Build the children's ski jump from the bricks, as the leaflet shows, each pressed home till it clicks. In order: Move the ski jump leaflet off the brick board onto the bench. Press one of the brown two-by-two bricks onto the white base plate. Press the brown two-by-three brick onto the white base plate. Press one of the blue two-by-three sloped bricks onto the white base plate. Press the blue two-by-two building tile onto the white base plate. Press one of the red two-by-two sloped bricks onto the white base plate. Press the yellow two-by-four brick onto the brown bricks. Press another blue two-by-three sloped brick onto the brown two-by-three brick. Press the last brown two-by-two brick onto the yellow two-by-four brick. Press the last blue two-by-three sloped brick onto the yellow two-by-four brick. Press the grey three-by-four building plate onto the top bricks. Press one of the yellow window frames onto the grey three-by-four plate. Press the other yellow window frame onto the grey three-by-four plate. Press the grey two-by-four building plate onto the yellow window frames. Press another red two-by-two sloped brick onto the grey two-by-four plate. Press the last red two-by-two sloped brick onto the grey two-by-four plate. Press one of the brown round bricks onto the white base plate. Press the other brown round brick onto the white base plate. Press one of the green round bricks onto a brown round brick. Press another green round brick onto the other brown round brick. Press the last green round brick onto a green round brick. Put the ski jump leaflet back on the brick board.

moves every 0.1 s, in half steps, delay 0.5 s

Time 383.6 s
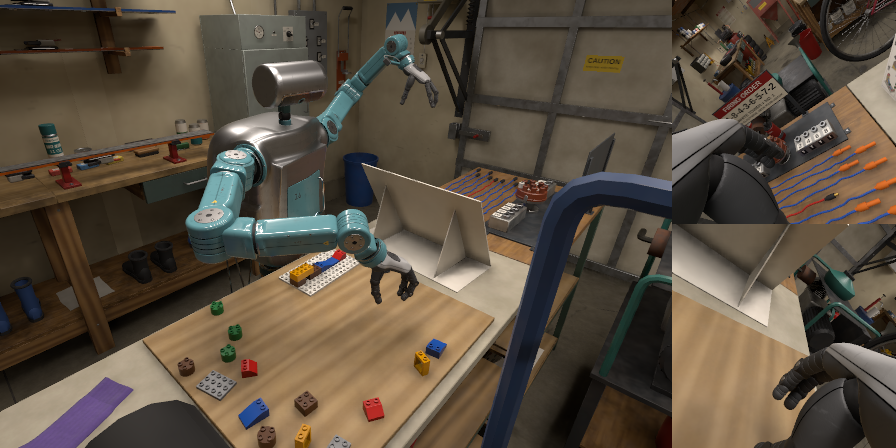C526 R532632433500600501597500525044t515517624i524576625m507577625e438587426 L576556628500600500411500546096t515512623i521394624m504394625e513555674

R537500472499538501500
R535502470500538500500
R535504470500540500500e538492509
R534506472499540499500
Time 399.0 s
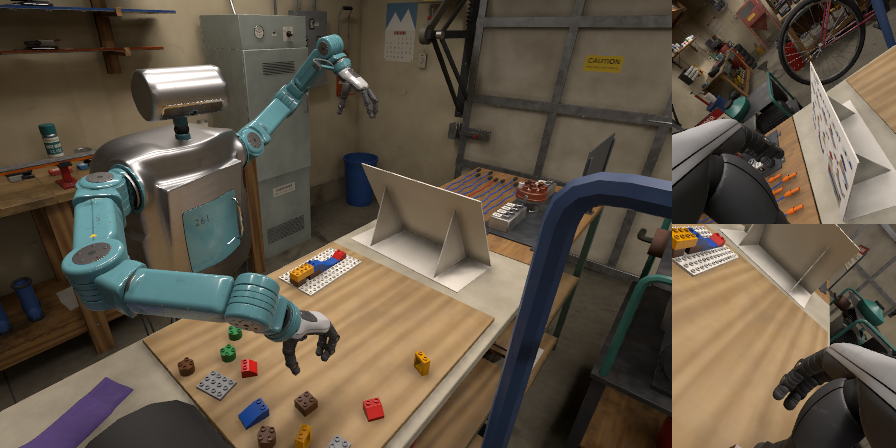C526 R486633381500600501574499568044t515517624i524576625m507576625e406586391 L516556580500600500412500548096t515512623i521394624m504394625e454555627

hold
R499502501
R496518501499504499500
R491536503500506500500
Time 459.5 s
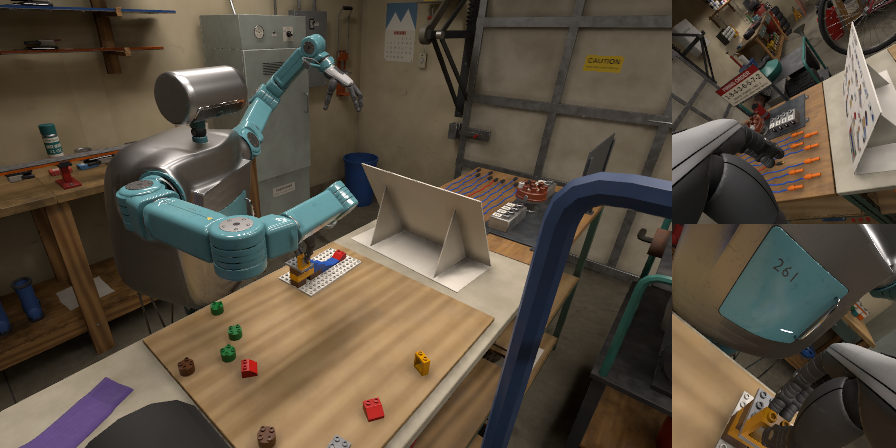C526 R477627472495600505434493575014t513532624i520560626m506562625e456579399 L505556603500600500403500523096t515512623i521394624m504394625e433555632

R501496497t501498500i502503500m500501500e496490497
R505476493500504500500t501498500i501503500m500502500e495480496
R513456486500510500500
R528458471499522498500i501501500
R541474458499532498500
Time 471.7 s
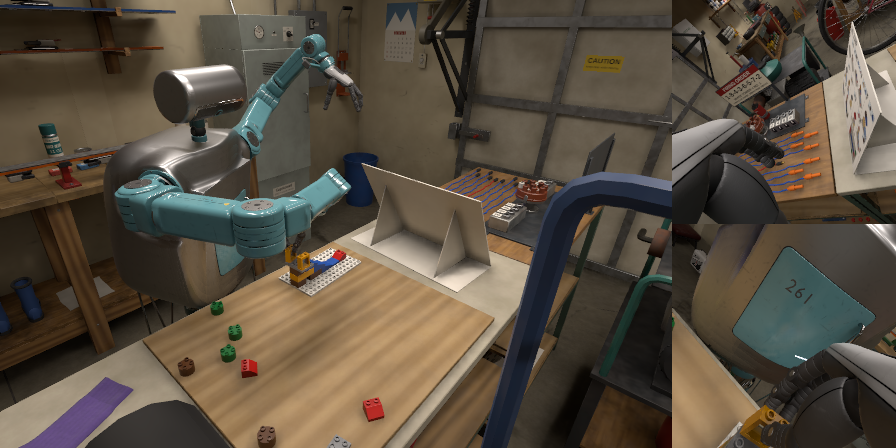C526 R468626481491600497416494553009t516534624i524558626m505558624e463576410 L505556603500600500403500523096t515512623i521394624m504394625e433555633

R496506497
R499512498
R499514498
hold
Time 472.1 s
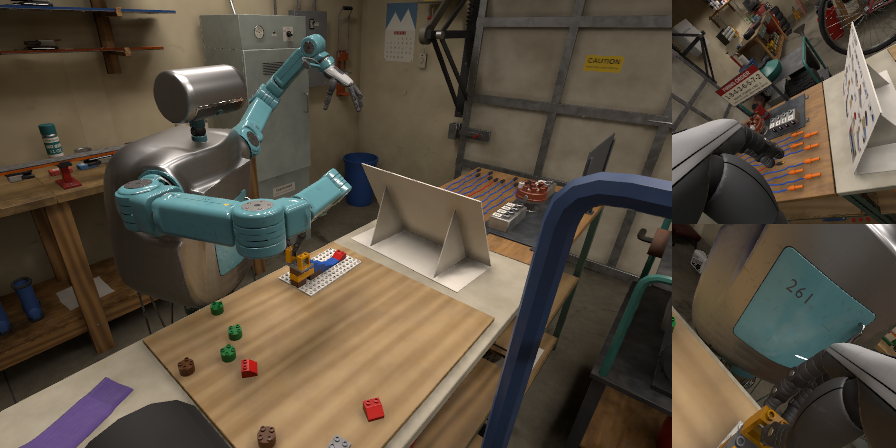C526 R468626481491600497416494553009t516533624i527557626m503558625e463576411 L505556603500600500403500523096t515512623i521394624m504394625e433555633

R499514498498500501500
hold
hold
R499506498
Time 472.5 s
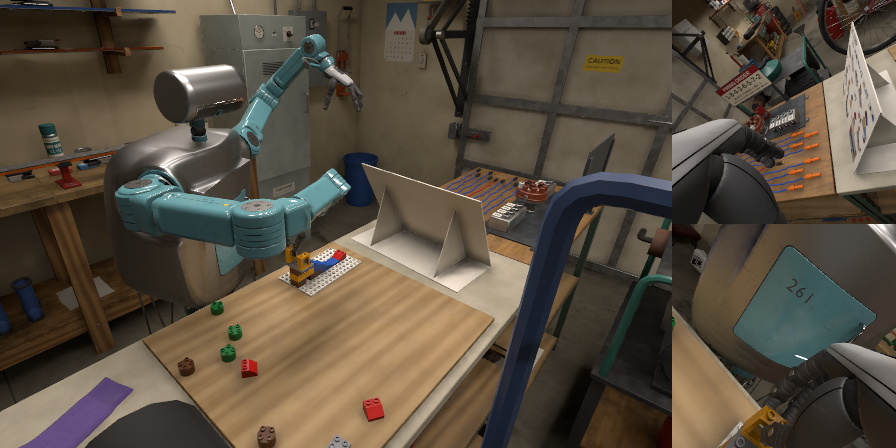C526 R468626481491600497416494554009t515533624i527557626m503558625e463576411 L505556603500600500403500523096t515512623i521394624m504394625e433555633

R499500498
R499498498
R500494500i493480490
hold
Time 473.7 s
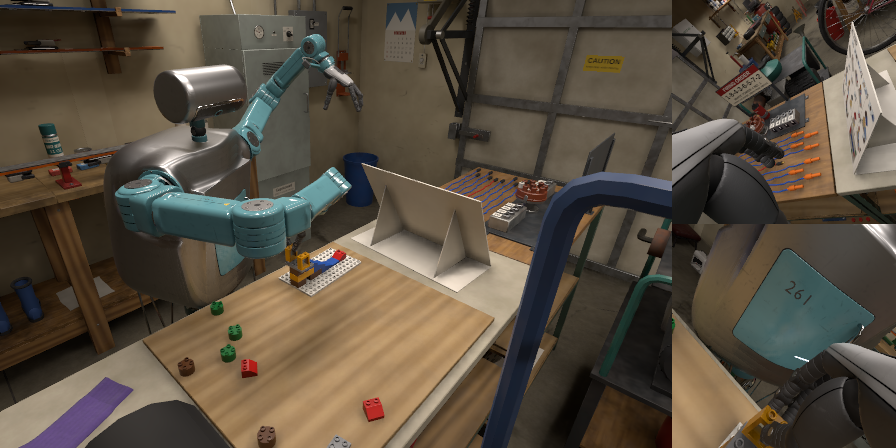C526 R468625481491600497418495557009t516534624i522558626m503557624e463576410 L505556603500600500403500523096t515512623i521394624m504394625e433555633

R504504495
R500504496t508535483
R497504499e499494498
R497504504t510535483m498482491
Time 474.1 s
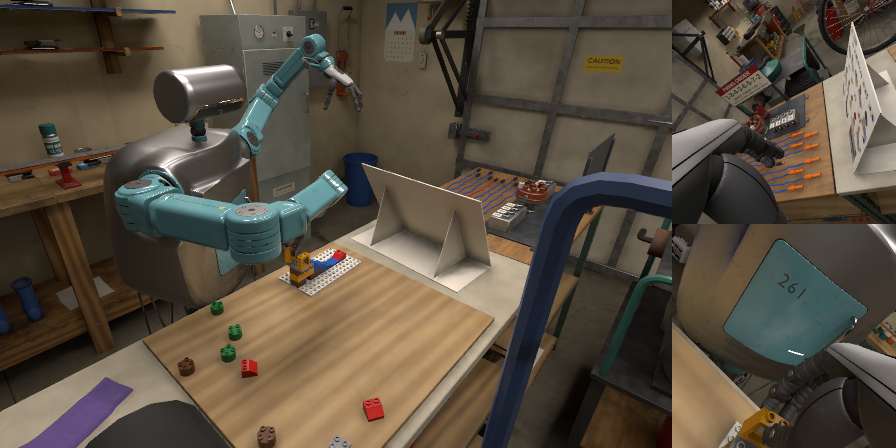C526 R468626481492600499421494561009t513533624i528554625m507559625e461576407 L505556603500600500403500523096t515512623i521394624m504394625e433555633

R499504503
R503504501
R503504496
R498506496
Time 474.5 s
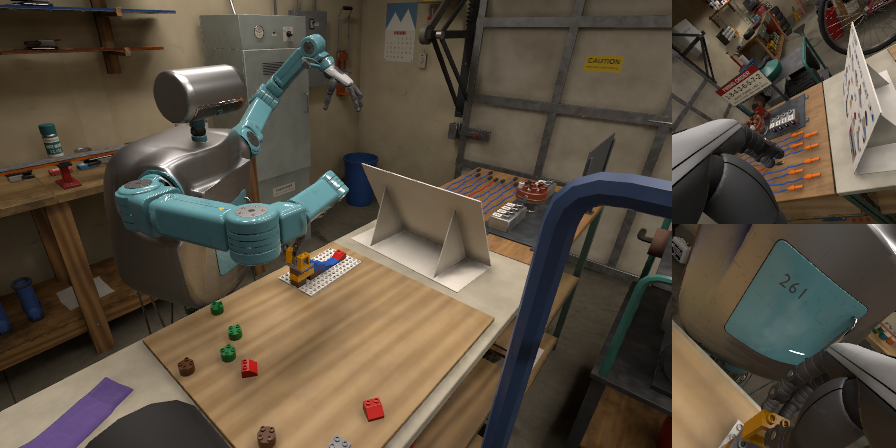C526 R468626480492600499421494561008t511533623i528553624m507560626e461576407 L505556603500600500403500523096t515512623i521394624m504394625e433555633

R499510498t510536482i492481490
R500514500
hold
Ri498479491m502487494
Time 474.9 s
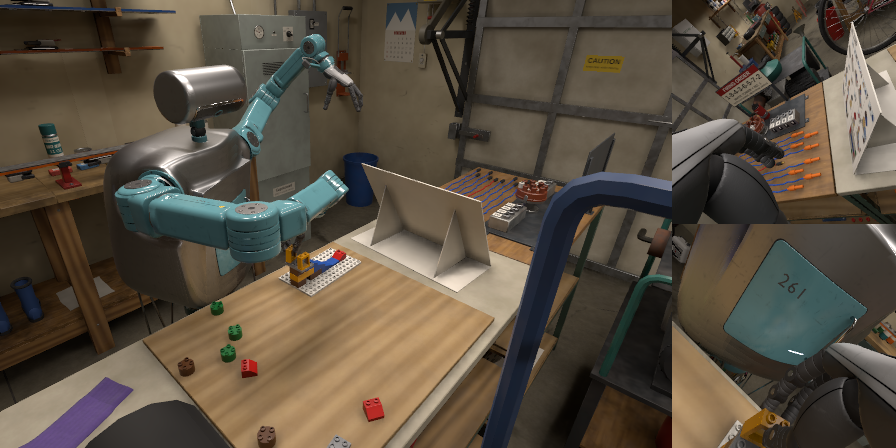C526 R468626481492600499421494561009t513532624i528554625m503559625e461576407 L505556603500600500403500523096t515512623i521394624m504394625e433555633

R502506499t505536483i499480491
hold
hold
Rt502536483i490477488m499488494
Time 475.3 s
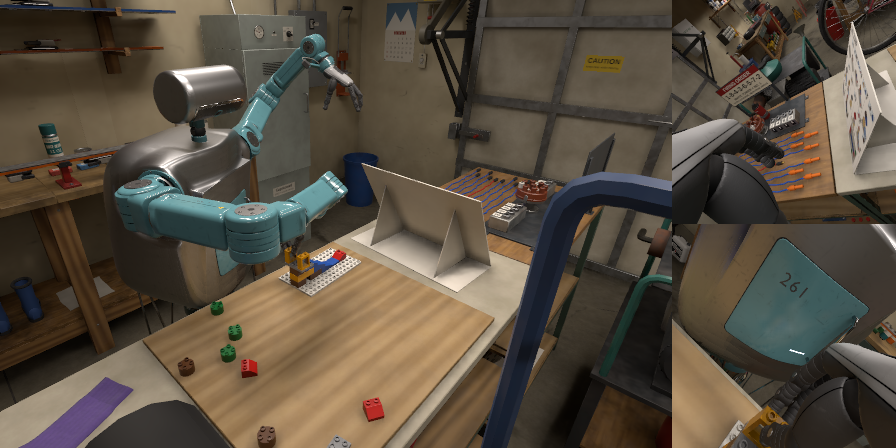C526 R468627481492600499421494561009t517533624i520557625m503556624e461576407 L505556603500600500403500523096t515512623i521394624m504394625e433555633

hold
R501508497
R502510499i495479490
hold
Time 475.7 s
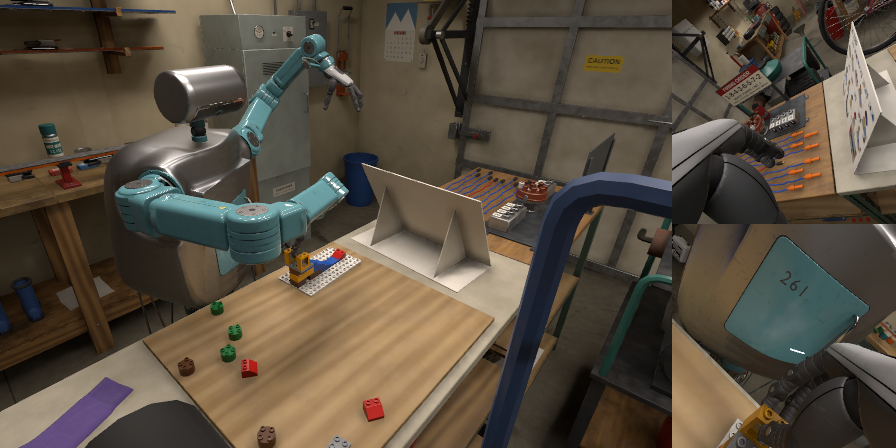C526 R468627481492600499421494561009t518532624i530556625m506556624e461576407 L505556603500600500403500523096t515512623i521394624m504394625e433555633

hold
R500510500499500498500
R500508500497502495500
hold
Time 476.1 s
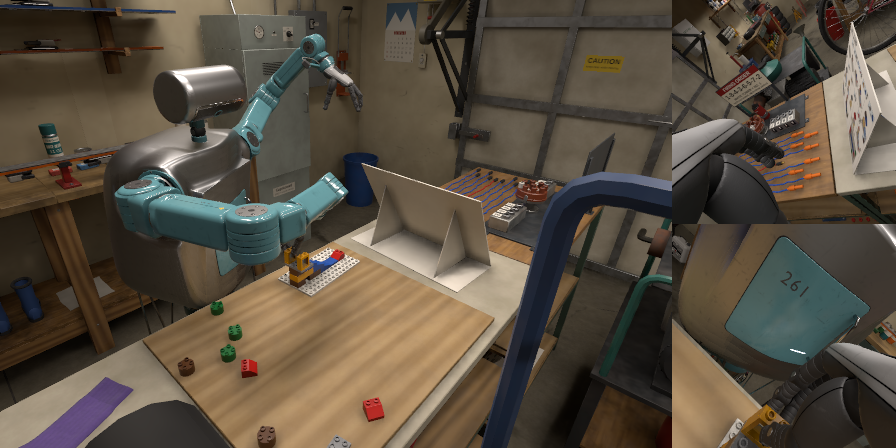C526 R468627481492600499421494561009t516533624i524557625m506557624e461576407 L505556603500600500403500523096t515512623i521394624m504394625e433555633

hold
hold
R502504499t501519493i497489495m500493497
R502500499t500499500i500499500m500499500
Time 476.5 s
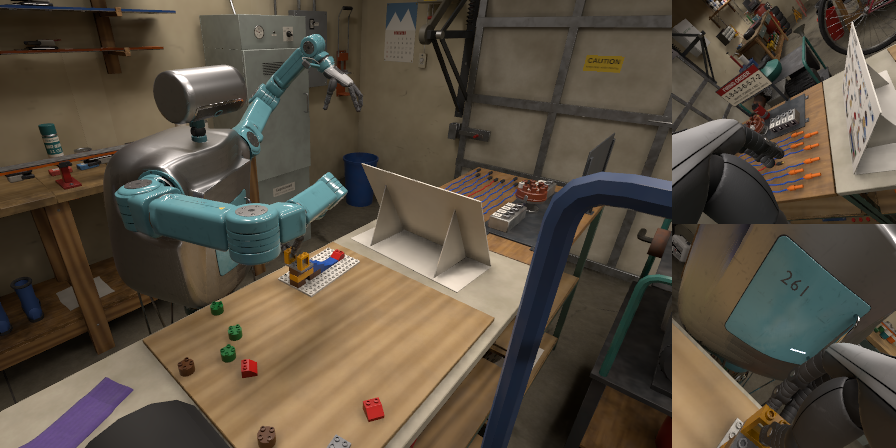C526 R468627481494600498422497562009t516533624i525557625m506557625e461576407 L505556603500600500403500523096t515512623i521394624m504394625e433555633

Ri500501500m500501500
Rt500499500i500501500m500501500
Rt500499500i500502500m500502500
Rt500498500i500502500m500502500
Rt500495500i500508500m500507500
Rt499497500i499507499
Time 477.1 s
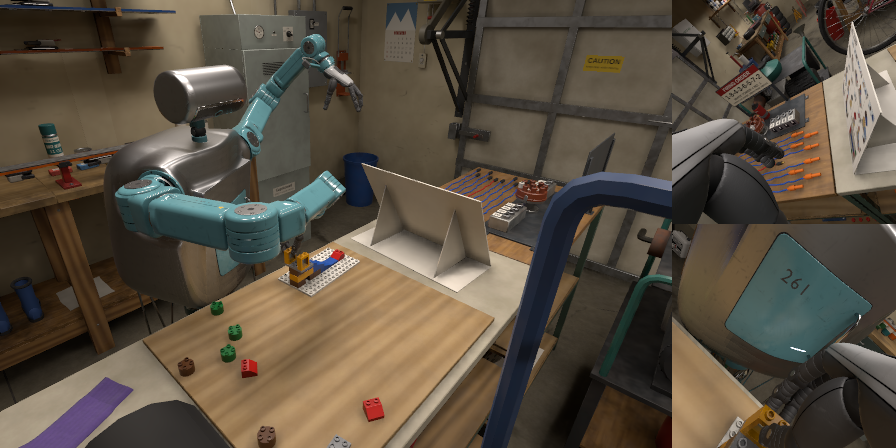C526 R468627481494600498422497562013t516530624i525558626m506558625e461576407 L505556603500600500403500523096t515512623i521394624m504394625e433555633

Rt499499500i499504499m500504500
Ri499501500
R500490500501500497500
R500478500502500495500
R497472499502500492500
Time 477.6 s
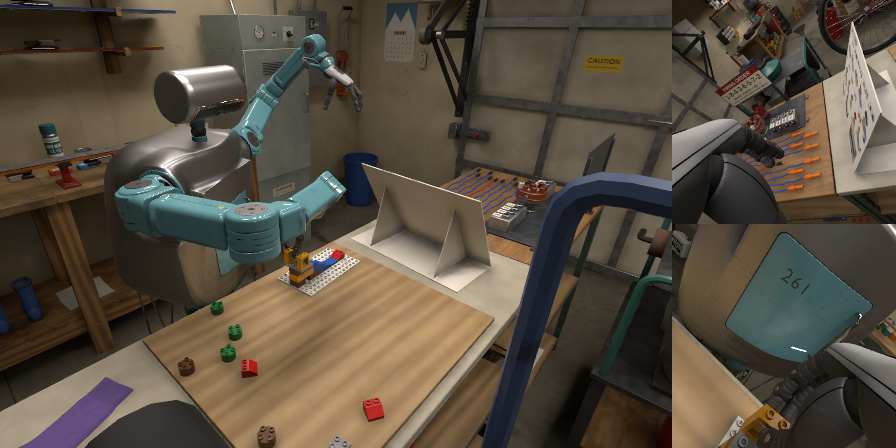C526 R468627481494600498422497562021t516527624i525564626m506563625e461576407 L505556603500600500403500523096t515512623i521394624m504394625e433555633

R497472499502500492500
R500482500502500495500
R500492500
hold
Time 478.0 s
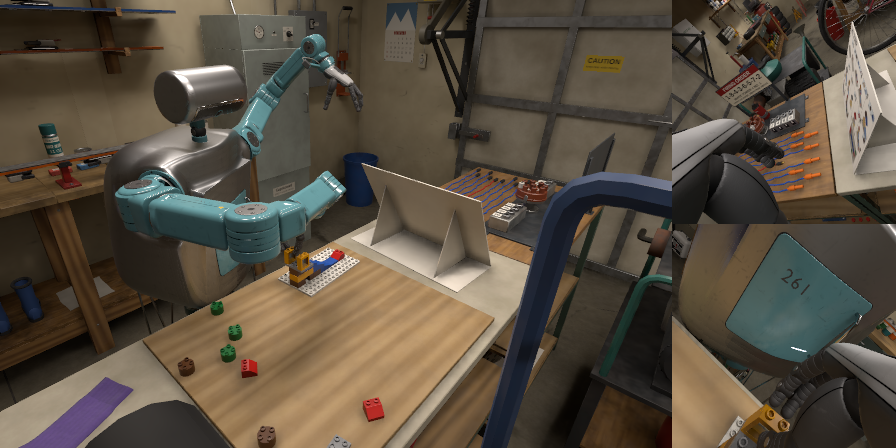C526 R468626481495600498422498562024t515527624i524566625m506566625e460574406 L505556603500600500403500523096t515512623i521394624m504394625e433555633

hold
hold
Rt500498501i500503501m500499499
Rt499489502i498514502m499489491
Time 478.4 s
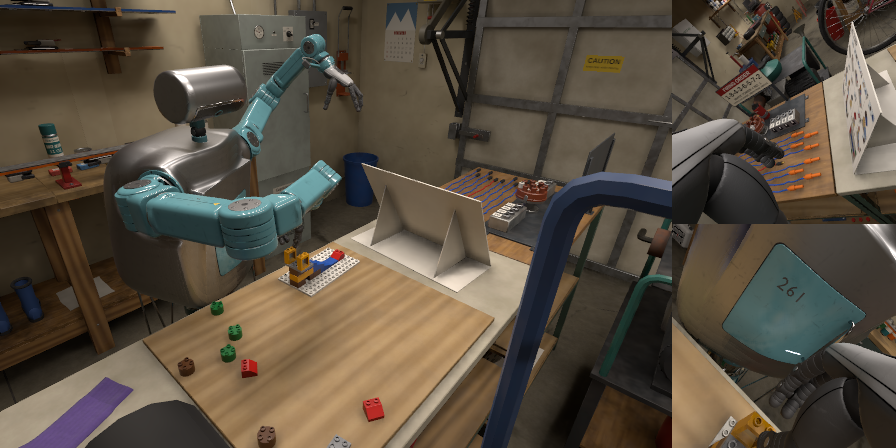C526 R468621481500600499422500562024t515527624i524566626m506566625e459572405 L505556603500600500403500523096t515512623i521394624m504394625e433555633

Rt499475502i497528502m499479474
Rt500466499i494531499m500480460
Rt501471497i495525496m501490461
Ri495513496m501497479
Rt500493498m501499493
Ri498502499m500500496
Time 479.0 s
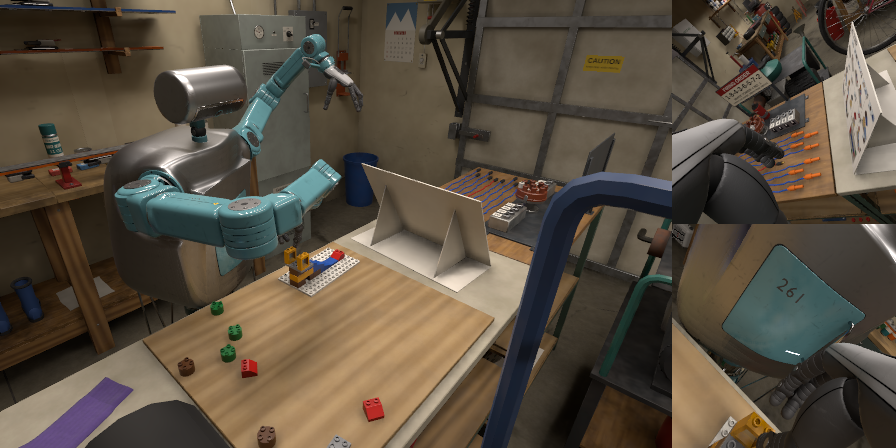C526 R468621481500600499422500562031t515521626i523575627m505559619e459572405 L505556603500600500403500523096t515512623i521394624m504394625e433555633

hold
R501502490500506500500e492492489
R505504477500516500500t500501500i499495501
R510504463499526503500t500506502i500488502
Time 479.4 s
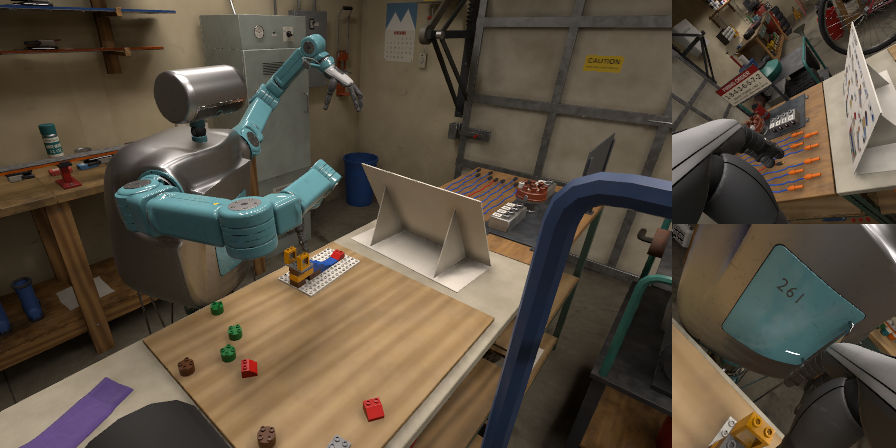C526 R468621481500600499422500562070t515489623i517605624m506543578e460572405 L505556603500600500403500523096t515512623i521394624m504394625e433555633

R513506452499534503500t500512501i500484499
R514506447499538503500t500514500i500486494
R513506445497538504500t500511498i500488488
R513506445497538504500t500509493i501489484
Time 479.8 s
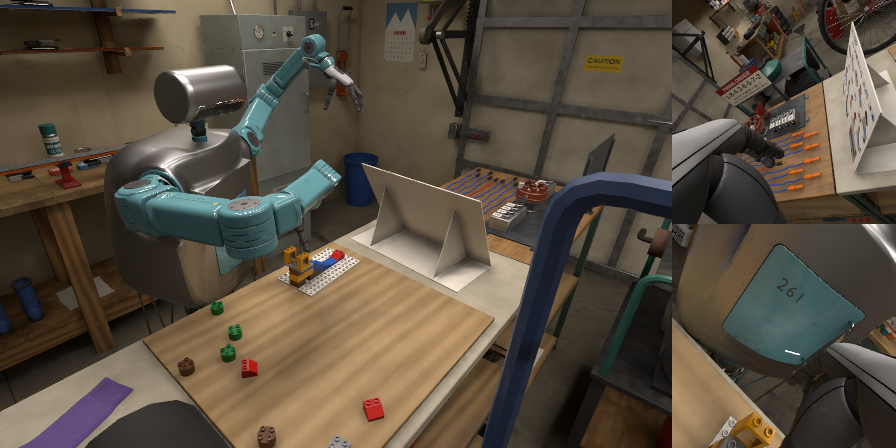C526 R468622478500600499425500566071t515488623i515604624m506543574e458571402 L505556603500600500403500523096t515512623i521394624m504394625e433555633

R514506447496538502500t500511487i501491489e450494454
R513506445497538504500t500511485i500497494
R513506445499540503500t500509491i499501500
R513506445499540503500t500507498i501493498m500500499
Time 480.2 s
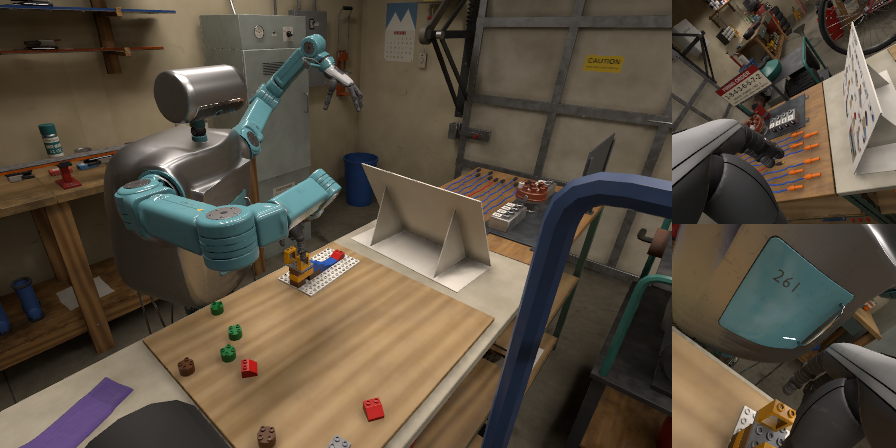C526 R471623469498600499442499581048t515501624i515586621m506543574e449573392 L505556603500600500403500523096t515512623i521394624m504394625e433555633

R513508445499538503500t500501498i500499500m500501500
R515506444499538503500t500500497
R515506444499538503500m500500501
R515506444499538503500t500501500i501496498m500500499e455496479
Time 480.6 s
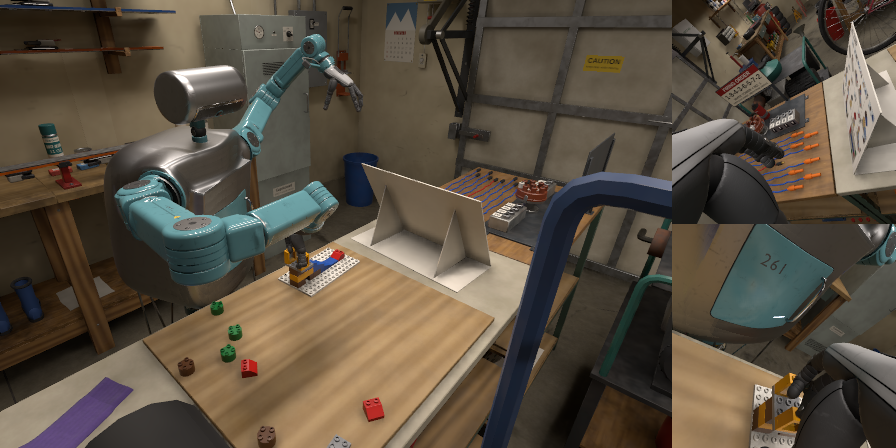C526 R473624457495600498467500594030t516515610i516576608m506543574e439573383 L505556603500600500403500523096t515512623i521394624m504394625e433555633

R513506445500540504500t500501500i500500499m501500500
R513506445500540504500i500501500
R513508445499538503500m500500501
R513506445499538503500
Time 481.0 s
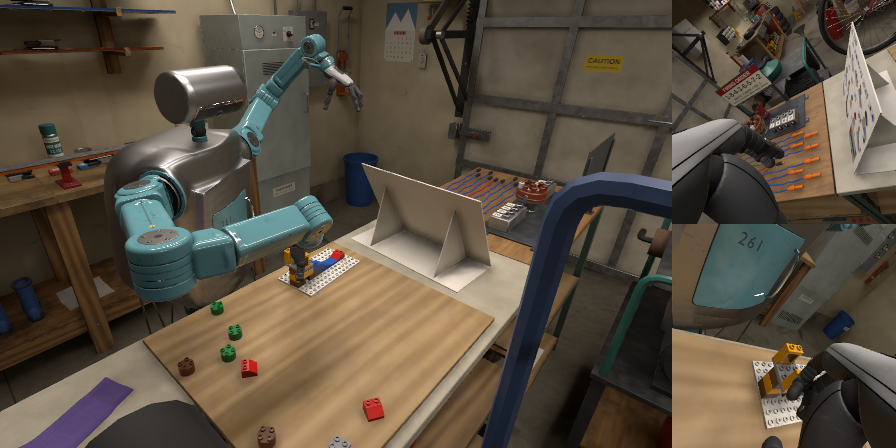C526 R476625446493600500495500600027t516518607i516575608m506544574e428574376 L505556603500600500403500523096t515512623i521394624m504394625e433555633

R513506445501538502500
R512506443501538502500
R512506443502538504500
R513506445502540504500
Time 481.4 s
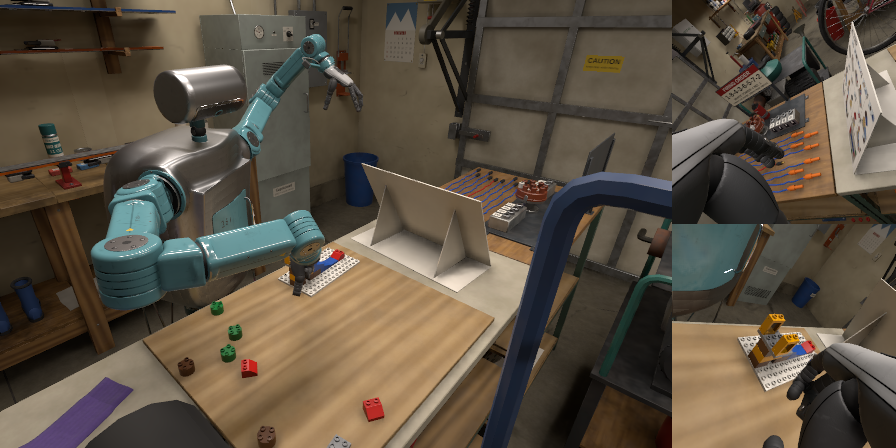C526 R479627434490599503524500597026t516519607i516575607m507544574e419575373 L505556603500600500403500523096t515512623i521394624m504394625e433555633

R515508444502540504500
R512508443501538502500
R513506445501538502500
R513506445501538502500
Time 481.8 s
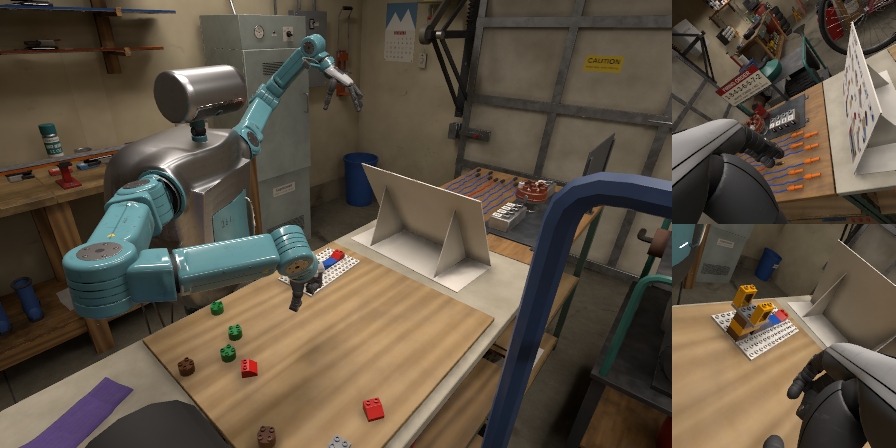C526 R482628422490599506550500586026t516519607i516575607m506544575e411576370 L505556603500600500403500523096t515512623i521394624m504394625e433555633

R512506443503538501500
R512506443503540501500
R512506443503540501500
R513506445503538501500
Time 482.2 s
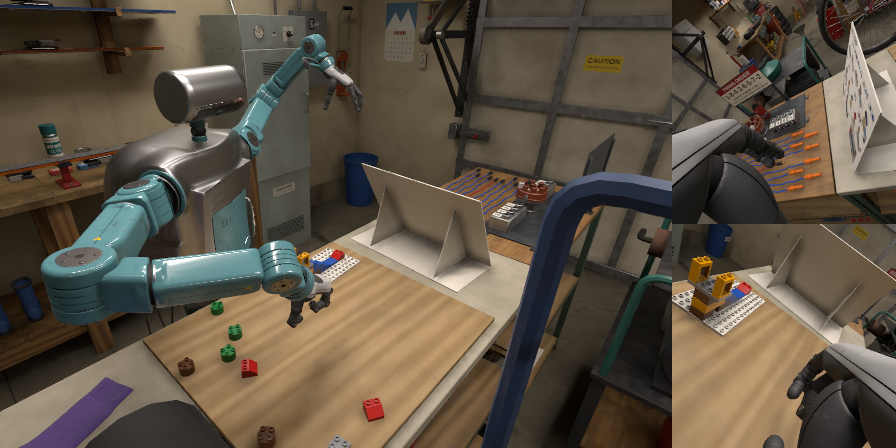C526 R485629410490599511573500569026t516519607i516575607m506544575e404577369 L505556603500600500403500523096t515512623i521394624m504394625e433555633

R513506445503538501500
R512506446503538501500
R511506444503540501500
R511508444503540501500
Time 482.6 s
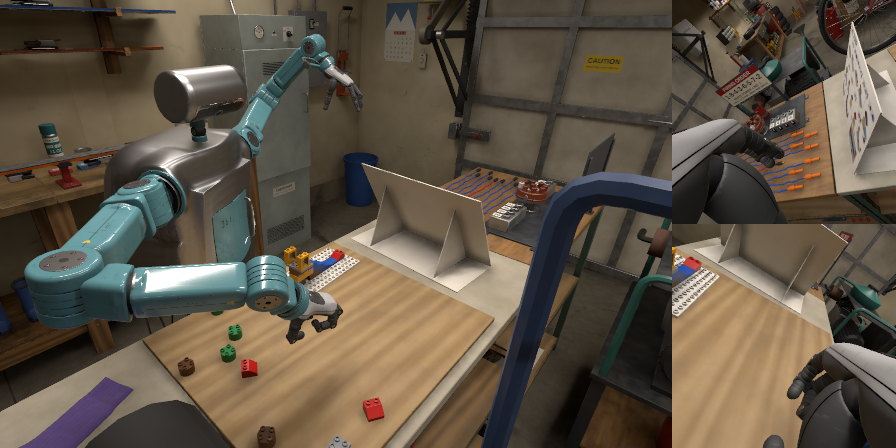C526 R488631399492598516589500545026t516519607i516575607m506544575e400578369 L505556603500600500403500523096t515512623i521394624m504394625e433555633

R512508443503538501500
R513508445502538499500
R513506445502538499500
R512508446502538499500e501492497
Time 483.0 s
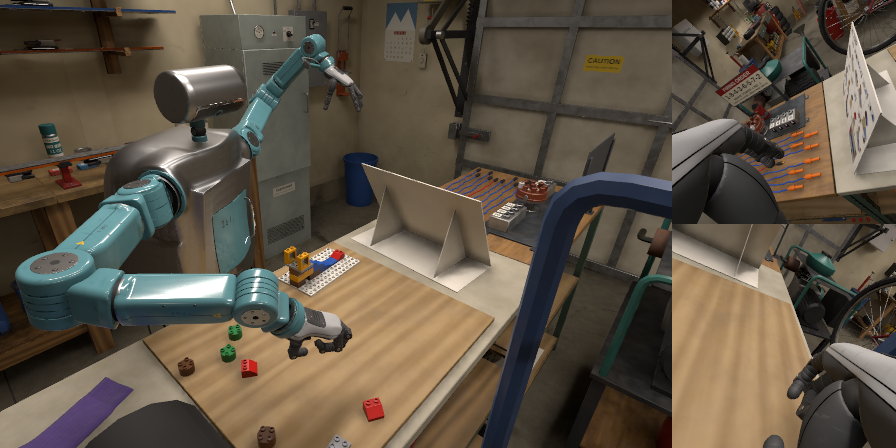C526 R490632387497598520598500518026t516519607i516575607m506544575e397579369 L505556603500600500403500523096t515512623i521394624m504394625e433555633

R512510446502540499500
R512512446502540499500
R512516446504538498500
R510518451504534498500
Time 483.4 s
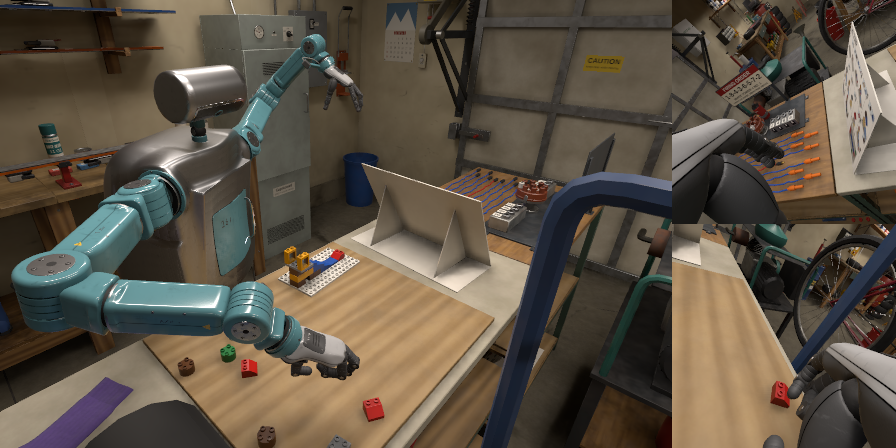C526 R493634375502597522599500489026t516519607i516575607m506544575e396579369 L505556603500600500403500523096t515512623i521394624m504394625e433555633

R508522459502528499500
R505526472500520500500
R504532486500512500500
R502524495
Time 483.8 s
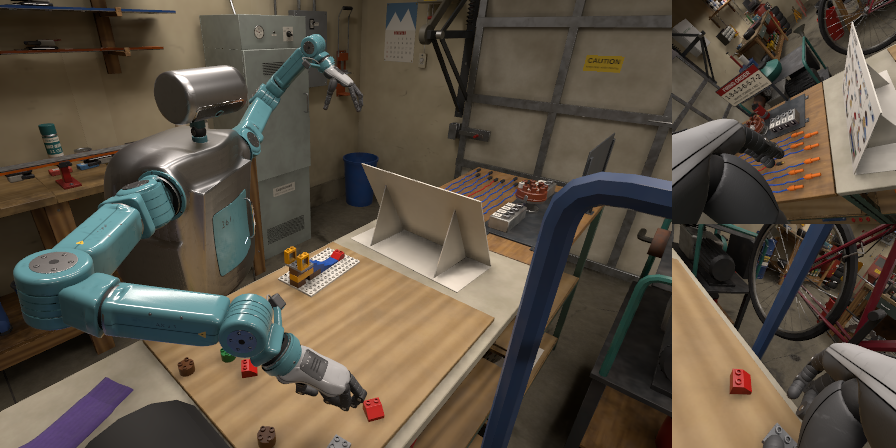C526 R496636362510597523591500458026t516519607i516575607m506544575e398579369 L505556603500600500403500523096t515512623i521394624m504394625e433555633

hold
hold
R498520501
R498540501
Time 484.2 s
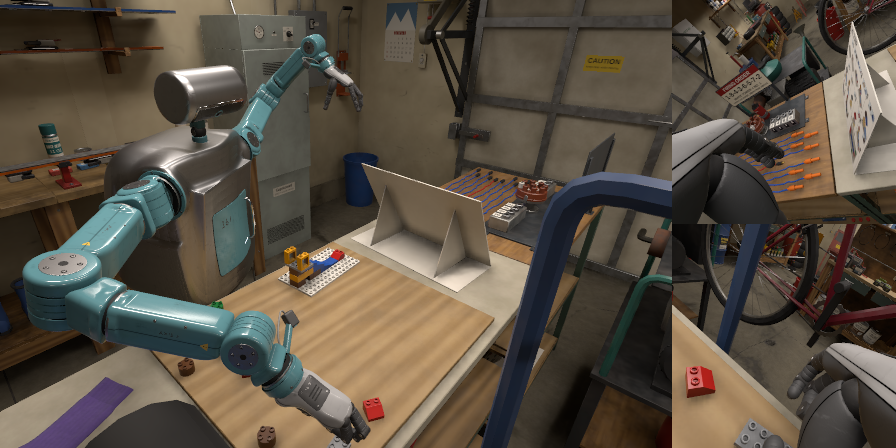C526 R498641356514597522584500445026t516519607i516575607m506544575e400579369 L505556603500600500403500523096t515512623i521394624m504394625e433555633

R498550501
R500546500
R500538500
R500530500
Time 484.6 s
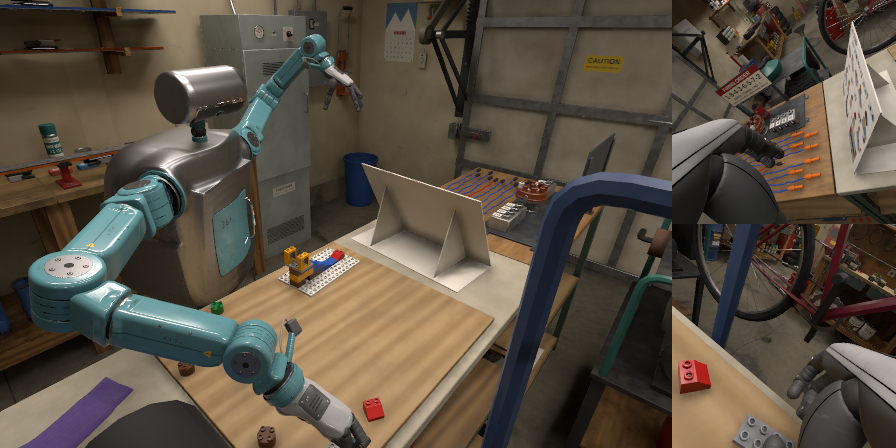C526 R498643356514597522583500444026t516519607i516575607m506544575e401580369 L505556603500600500403500523096t515512623i521394624m504394625e433555633

R500516500
hold
R500502500
Rt501505500i500495500
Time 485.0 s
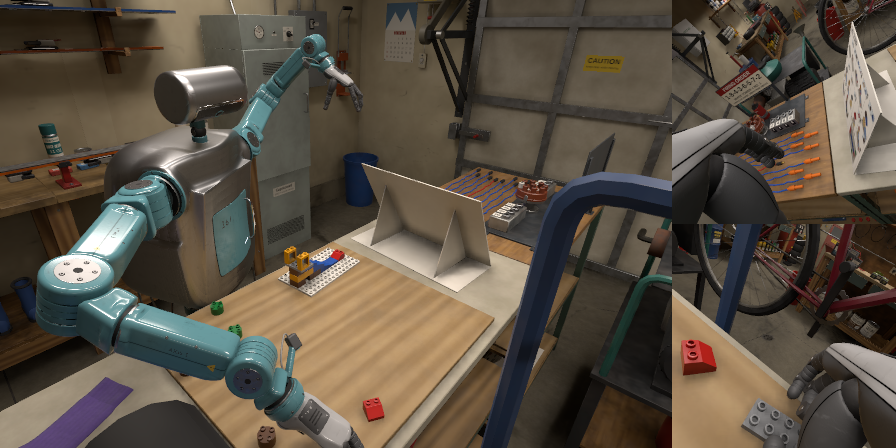C526 R498653356514597522583500444026t516519607i516575607m506544575e403582369 L505556603500600500403500523096t515512623i521394624m504394625e433555633

hold
Ri501495500
Ri500495500
Ri500495500
Rt500500499i501495500
